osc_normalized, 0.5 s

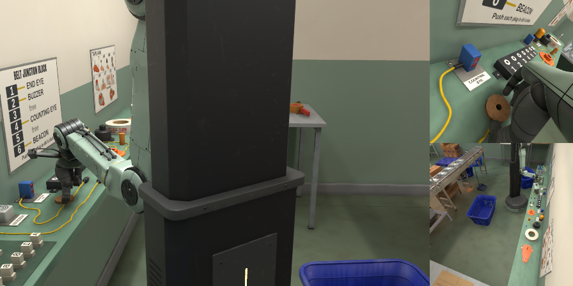R 604 77 13, 2 7 -100, 96 -28 0, 37, tips 20 18 137, 21 95 138, 8 53 89, -13 48 79. Base. Camera -641 377 533, 79 -54 -28, -56 -83 1

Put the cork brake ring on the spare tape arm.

[-0.001, 0.002, -0.098, 0.003, 0.005, 0.001, 0.51, 0.010, 0.036, -0.053, 0.008, -0.042, -0.052, 0.000, 0.000, 0.000, 0.000, 0.000, 0.000, 0.000, 0.000, 0.000]
